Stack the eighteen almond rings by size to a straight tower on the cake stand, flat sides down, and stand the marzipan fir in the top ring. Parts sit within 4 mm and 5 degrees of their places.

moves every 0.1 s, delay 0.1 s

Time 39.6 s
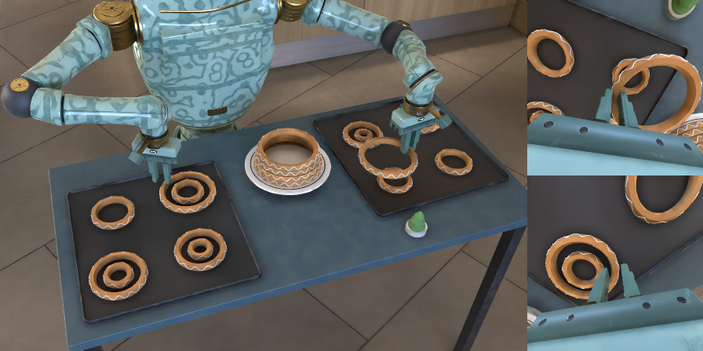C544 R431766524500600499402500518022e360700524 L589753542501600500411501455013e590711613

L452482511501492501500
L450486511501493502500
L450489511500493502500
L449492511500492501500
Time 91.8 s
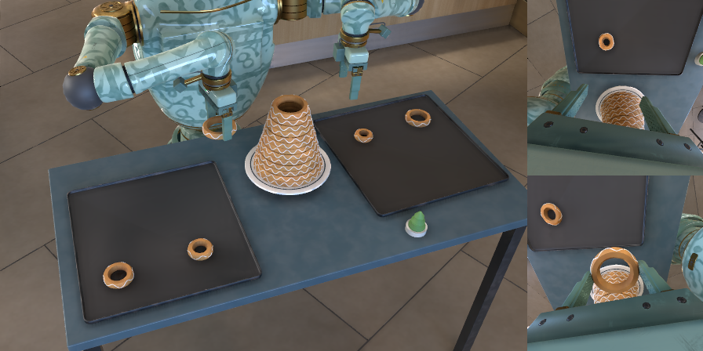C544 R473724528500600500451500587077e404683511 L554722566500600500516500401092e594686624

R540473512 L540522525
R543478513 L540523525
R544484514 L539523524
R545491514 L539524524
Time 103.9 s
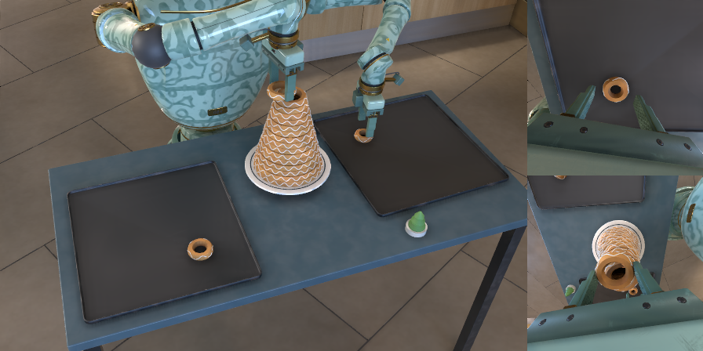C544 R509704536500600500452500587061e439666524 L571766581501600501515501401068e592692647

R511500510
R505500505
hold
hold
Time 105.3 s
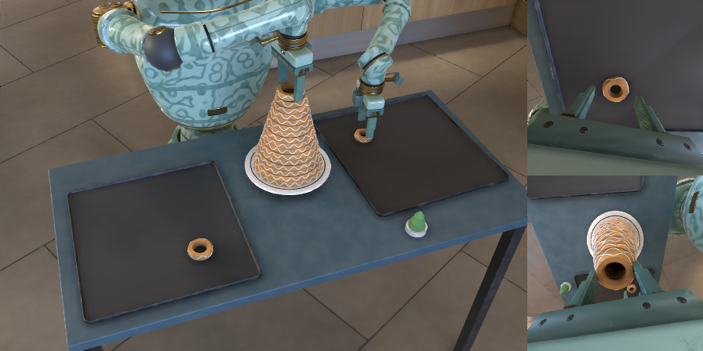C544 R514708540501600500452501587061e444669526 L571766581501600501515501401068e592692647

R499500501
hold
hold
R500498500
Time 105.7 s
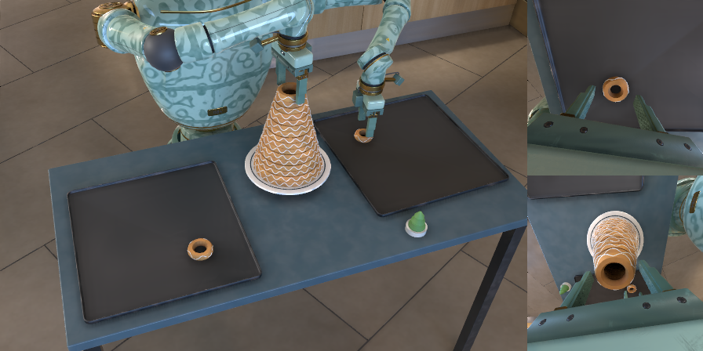C544 R514708540501600500452501588080e444670526 L571766581501600501515501401068e592692647

R500494500
R499488500
R495482496
R490481489
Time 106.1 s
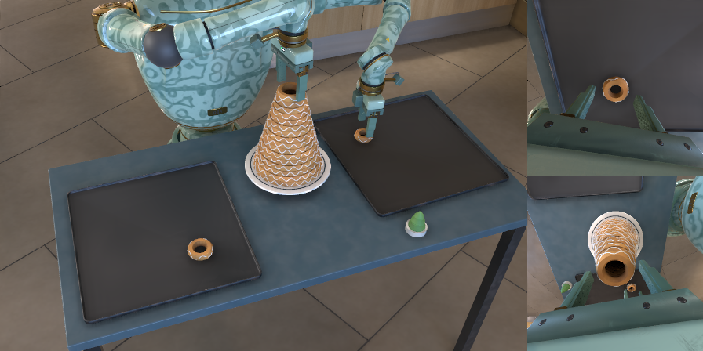C544 R513705540501600500452501587080e444668527 L571766581501600501515501401068e592692647

R481491477
R473504466500500500496
R469514462
R469520463
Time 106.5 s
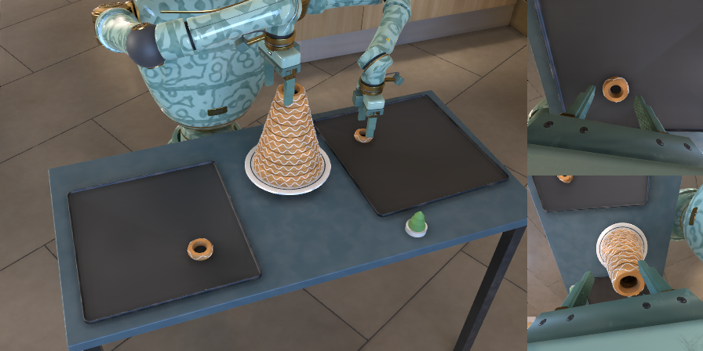C544 R504703529501600500452501587076e436665523 L571766581501600501515501401068e592692647

R471523464500500501500
R472525465
R472527466
R473529467
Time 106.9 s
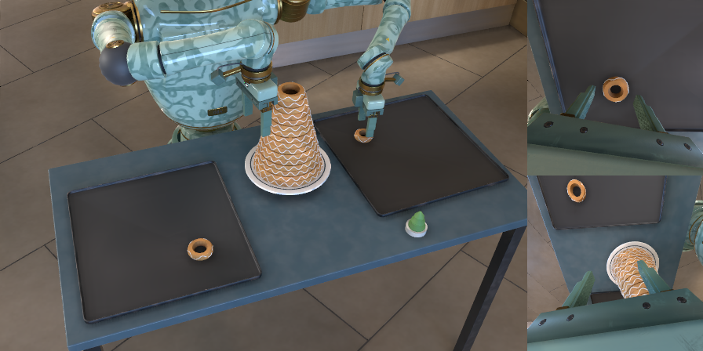C544 R492714513500600500451500587076e422672516 L571766581501600501515501401068e592692647

R474530468
R474531469e477522493
R475532469
R475533469
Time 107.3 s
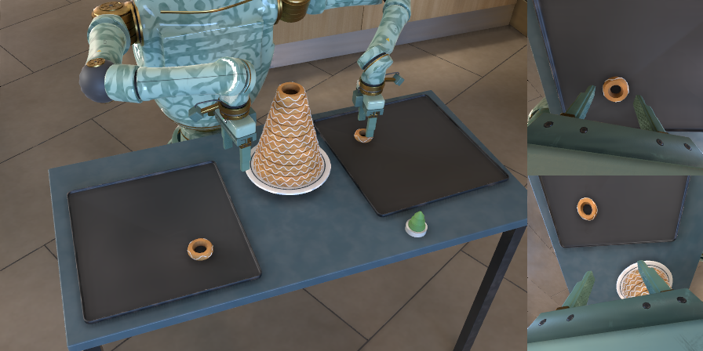C544 R480728499500600500451500587076e411680512 L571766581501600501515501401068e592692647

R476534470
R477535471
R478536473
R478537473
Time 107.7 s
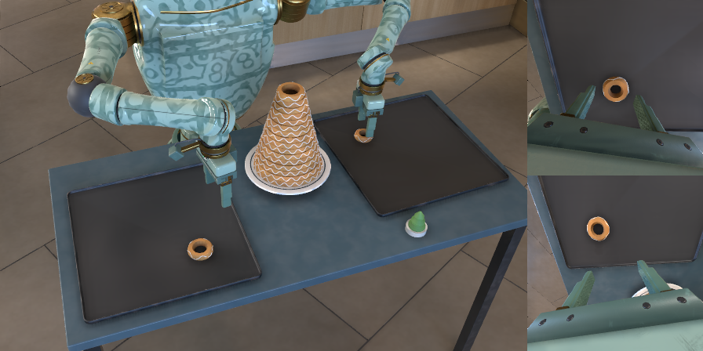C544 R470743486500600500451500587076e403689511 L571766581501600501515501401068e592692647

R479538475
R482537478
R486532483
R491524489
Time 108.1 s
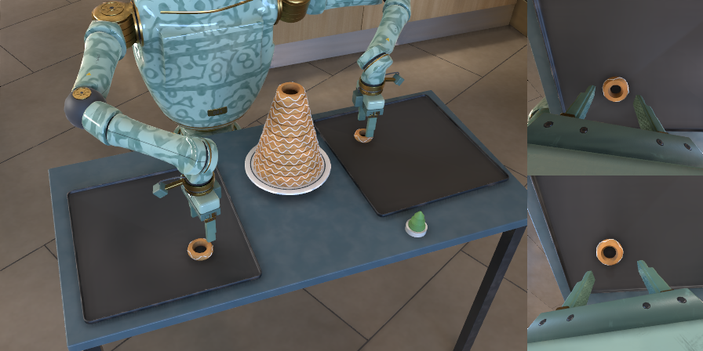C544 R461759475499600500451499587076e399698511 L571766581501600501515501401068e592692647

R494516494
R497509497
R499503499
hold
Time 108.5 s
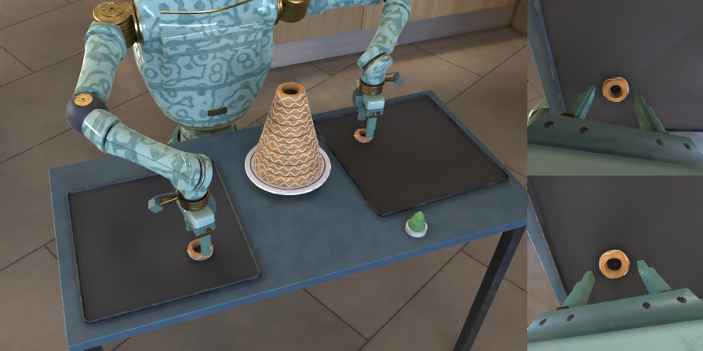C544 R459766473499600500451500587076e399702512 L571766581501600501515501401068e592692647

hold
R501504500
R501510500
R501513500
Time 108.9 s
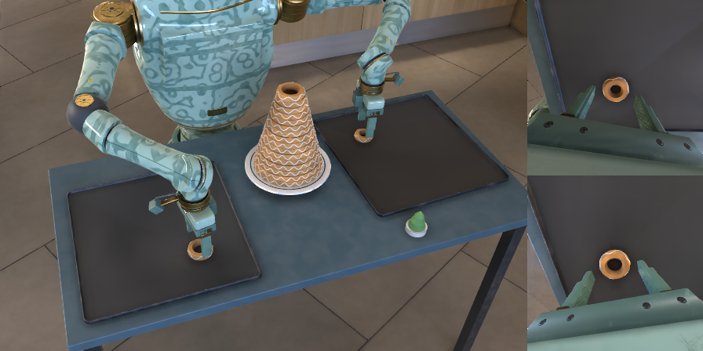C544 R459767472500600500451500587076e399702512 L571766581501600501515501401068e592692647

R501513500
R500511500499499500500
R500509500
R500505500500500500500
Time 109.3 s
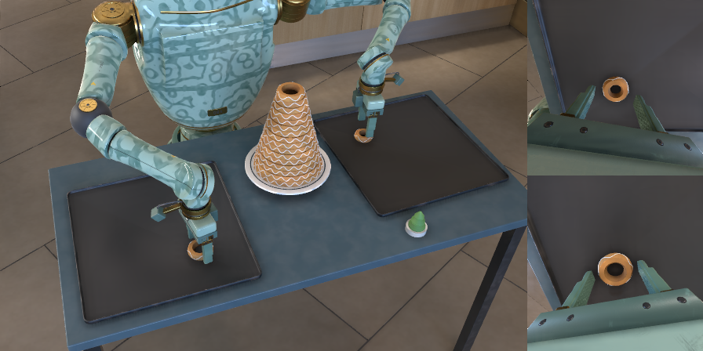C544 R460773472499600499451500587076e401706512 L571766581501600501515501401068e592692647

R500502501
hold
hold
R500500500
R500500500500500500492
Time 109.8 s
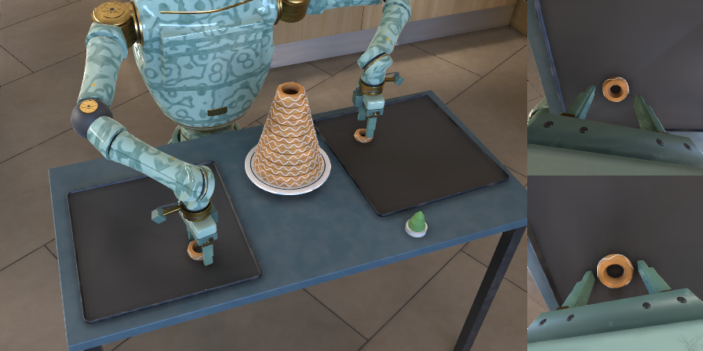C544 R460774472499600500451500587076e401706512 L571766581501600501515501401068e592692647

hold
R499499501500500500492
hold
R500499500500500500492
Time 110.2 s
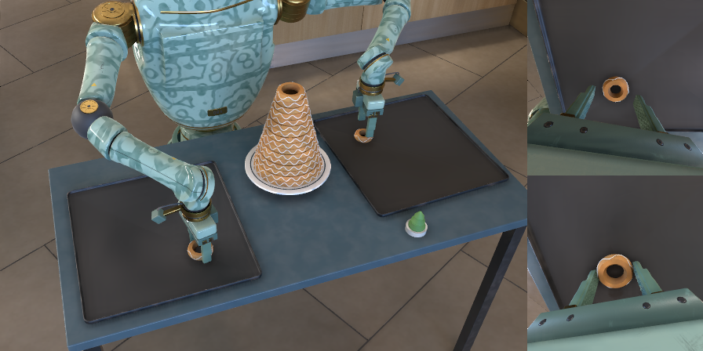C544 R460774472499600500451500587061e401707512 L571766581501600501515501401068e592692647

hold
R500500500500500500492
hold
R500496501
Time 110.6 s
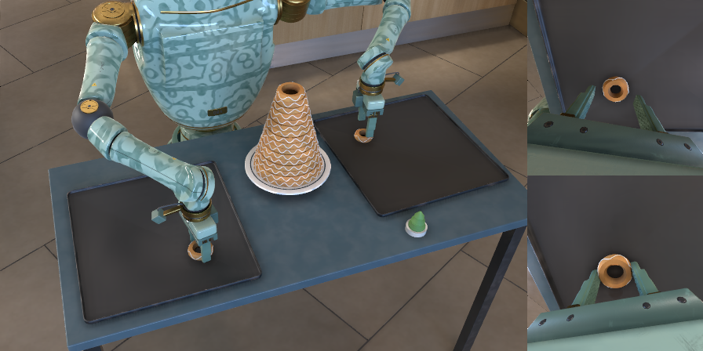C544 R460774472499600500451500587054e401706512 L571766581501600501515501401068e592692647

R500490501
R500481501500500500492
R501472503
R505462507
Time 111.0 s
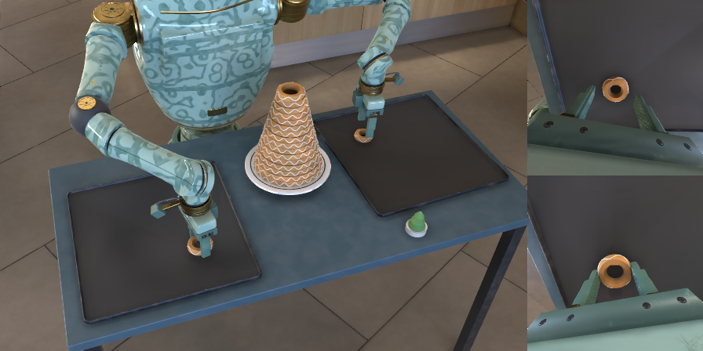C544 R460768473499600500451500587054e400704512 L571766581501600501515501401068e592692647

R509454512
R512450517
R515451520
R517453523
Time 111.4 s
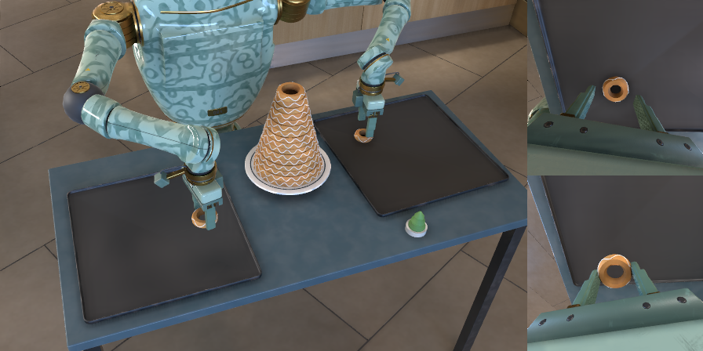C544 R464749478500600499451500587054e399694511 L571766581501600501515501401068e592692647

R519455525
R521457527
R522458529
R524460531
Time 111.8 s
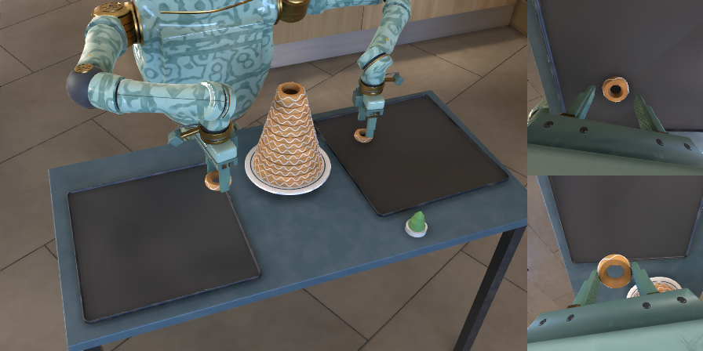C544 R473729489500600499451500587054e404683511 L571766581501600501515501401068e592692647

R525463532
R525465534
R526467535500500500500
R528471537
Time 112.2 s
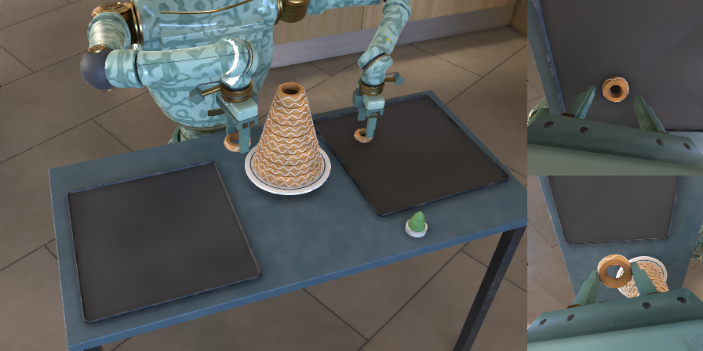C544 R484713503500600499451500587054e413673513 L571766581501600501515501401068e592692647

R530474538
R531478539
R531482541
R531487541
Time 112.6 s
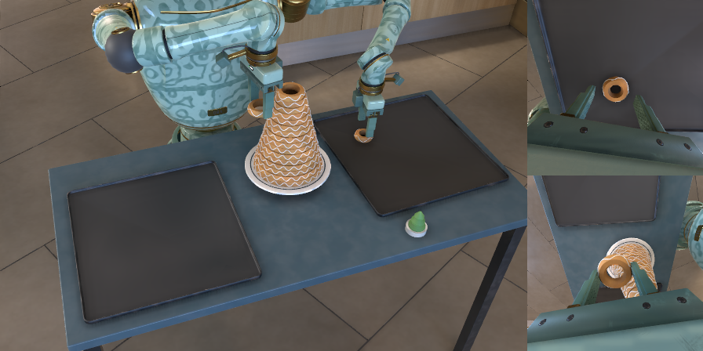C544 R497703520499600499451500587054e426666518 L571766581501600501515501401068e592692647

R531493540
R527497535e531503515
R522500529e524503513
R515502521e518502510
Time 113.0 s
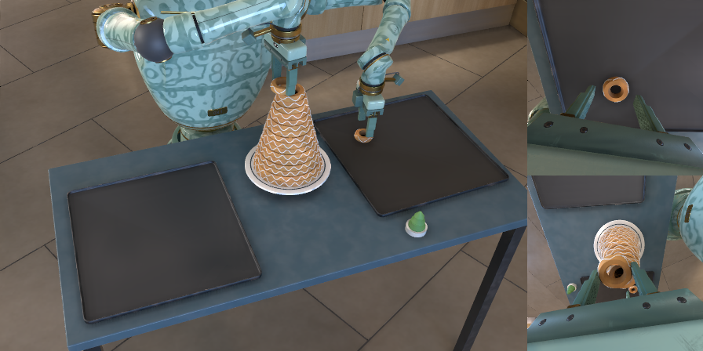C544 R510700536499600499451500587054e440664526 L571767581501600501515501401068e592692647

R509502513
R504502506
hold
hold
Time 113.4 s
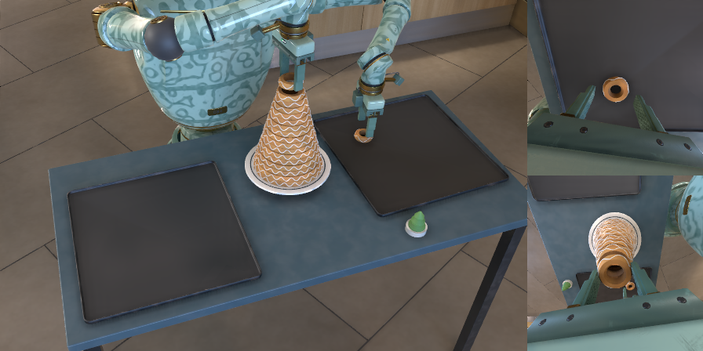C544 R514701541500600499451500587054e445664529 L571766581501600501515501401068e592692647

hold
R500501500 L499504500500500501500
R500504500501500501500 L499510499
R499506500 L499513499
R499505500 L499513500499500500500
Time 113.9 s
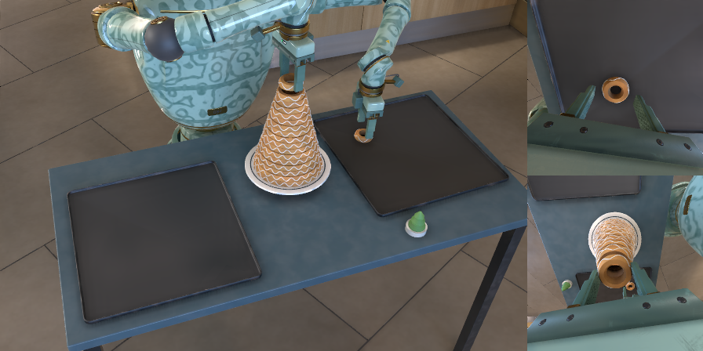C544 R514702541499600500451500587054e445665529 L571769581500600501515501401068e592692647

R499504500 L499511500
R499503500 L500508500
L500505500
R500500501
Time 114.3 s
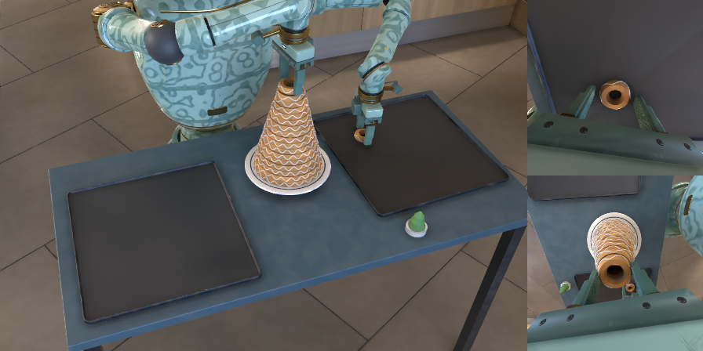C544 R514704540499600500451499587054e445666528 L570774581500600500515500401068e593694645

hold
hold
R499500500500500500518 L500500500500500500492
hold
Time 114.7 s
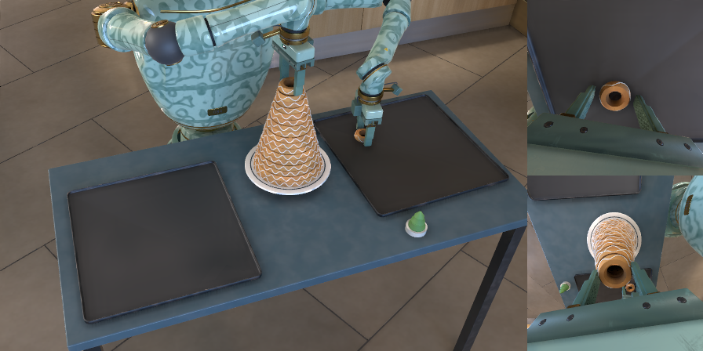C544 R514704541499600500451499587054e445667528 L570774581500600500515500401068e593694645

L499500500500500500492
hold
L500499501500500500492
L500499501
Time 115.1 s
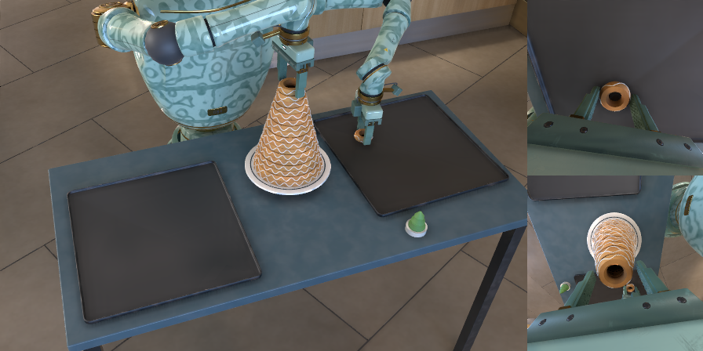C544 R514705540499600500451499587072e445667528 L570774581500600500515500401053e593694645

R500498501 L500498500
R500494501 L499494500
R498489500 L499487500500500500492
R491484498 L499478500
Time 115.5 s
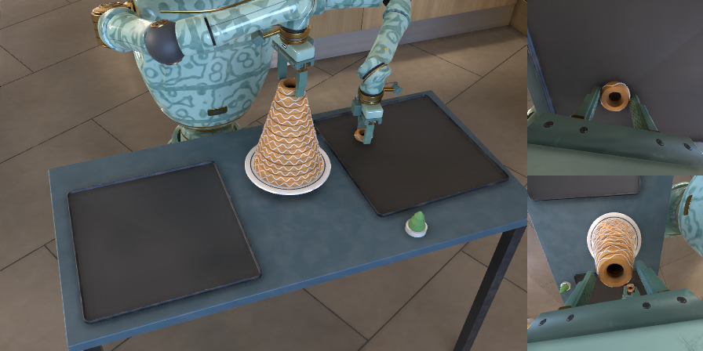C544 R514704541499600500451499587072e445666528 L570773581500600500515500401051e593694645

R482481494 L497469499
R470482489 L493460496
R460486486 L489454494
R455490485 L487452492
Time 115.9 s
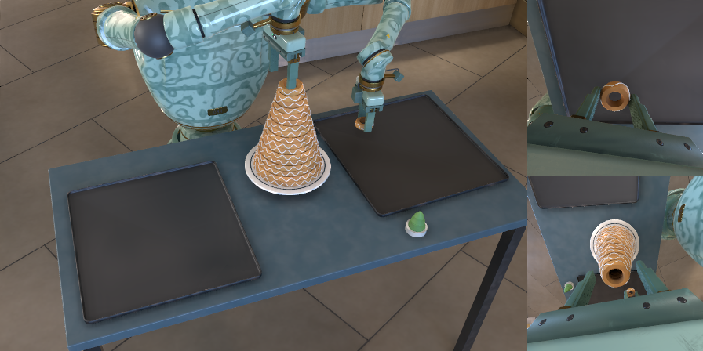C544 R506696538499600500451499587072e438661526 L569760580500600500515500401051e592691647

R453493485 L485453490
R453496484 L483454489
R453497484 L481454487
R453499484 L479455486
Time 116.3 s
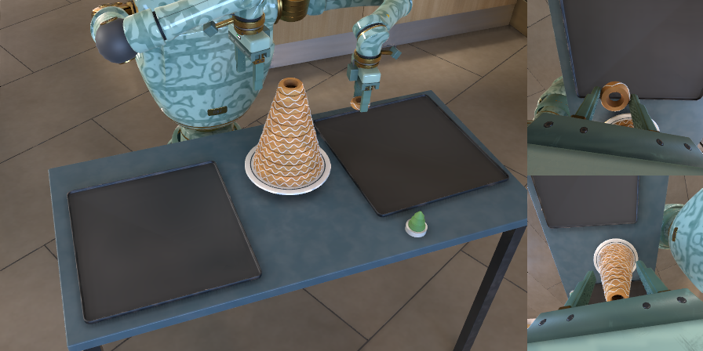C544 R487693531500600500451500587072e419660518 L563740576500600500516500401051e593690642

R452500484e454506494 L478456485e502489460
R453502484 L476458484
R454503485 L474459482
R455504485 L472461481e494471460
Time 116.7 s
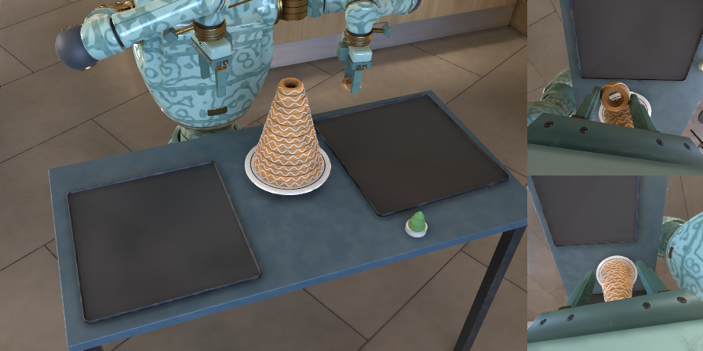C544 R466693524500600501451499587072e399663516 L554721569500600500516500401051e594686626

R457505486 L471463481e490462464
R465506489 L469466479e484456469
R474505492 L466469478e479451472
R483503495 L465474476e475456471
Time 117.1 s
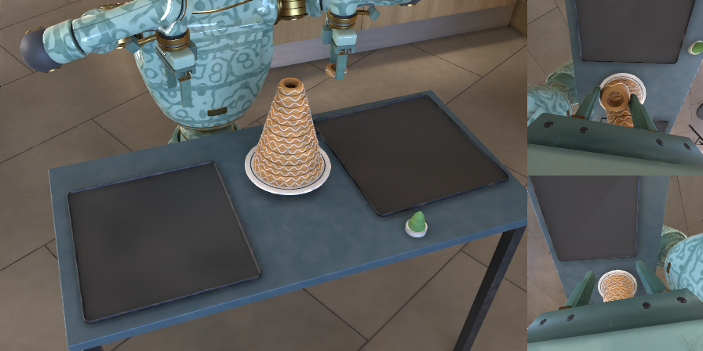C544 R449696518500600501451499587072e381665518 L541705560500600500516500401051e590671609

R490502497 L463479474e473463471
L462487473e472471470
L463494474
L468500479
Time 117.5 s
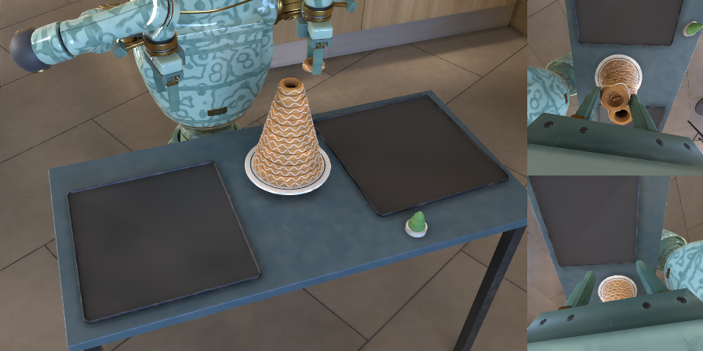C544 R444697516499600501451499587072e376666519 L525696549500600501516501401051e578654597

L475503484
L484504489
L491503494
hold
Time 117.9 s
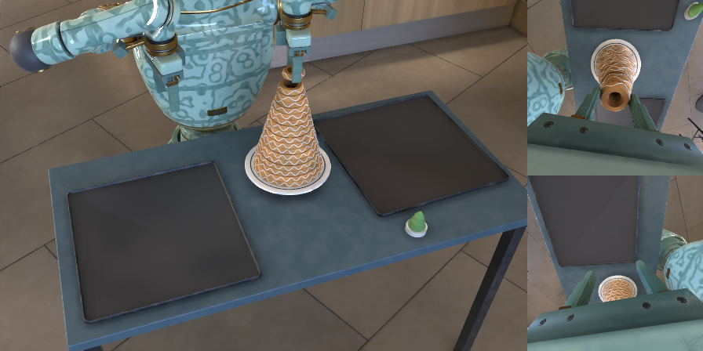C544 R444697516499600501451499587072e376666519 L514697541500600500516500401051e570651587

hold
hold
L501503501501500499500
L501506501
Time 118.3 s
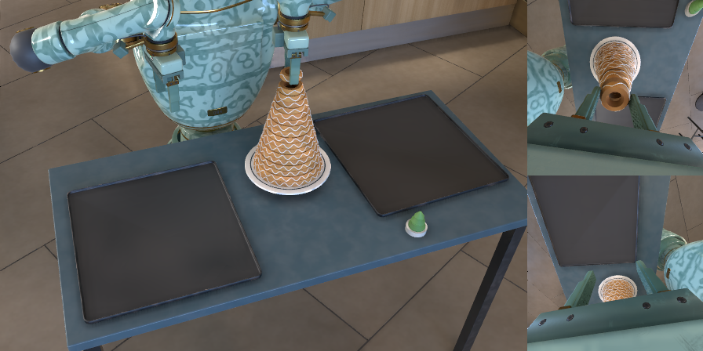C544 R444697516499600501451499587072e376666519 L513697541499600500516500401051e570652586

L501507501501500499500
L501507501501500499500
L500505500
L500503500
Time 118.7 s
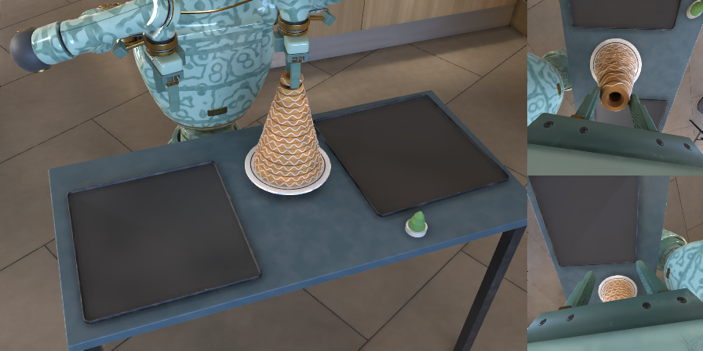C544 R444697516499600501451499587072e376666519 L514700541501600502516501401051e570653585

L500502500
L500501501500500500514
hold
hold
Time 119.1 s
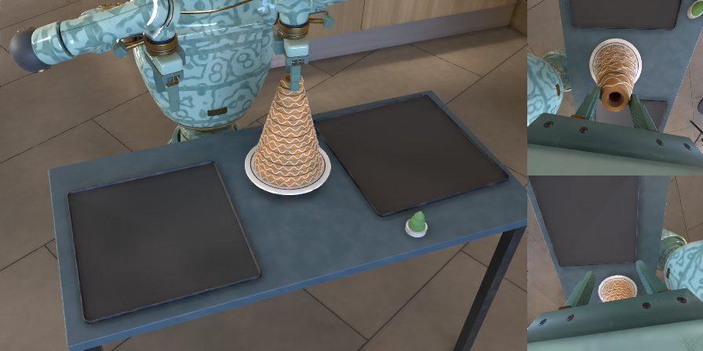C544 R444697516499600501451499587072e376666519 L514701541501600502516502401056e570653585

hold
hold
L500495501
L500488501
L499480500
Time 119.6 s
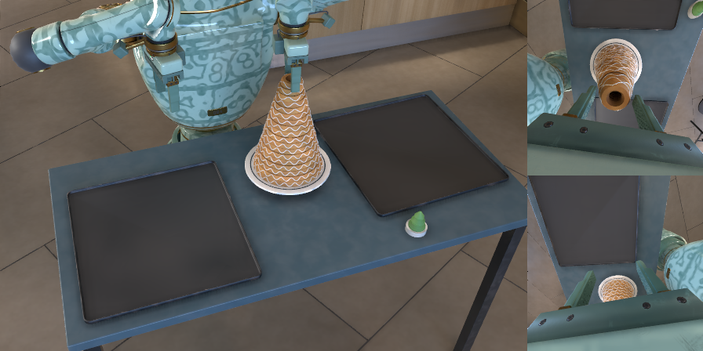C544 R444697516499600501451499587072e376666519 L514701541501600502516502401065e570653585

L502476499499499500500e493481509
L513479493498496501500e498480518
L525487488497492502500e505490518
L533499484496488503500
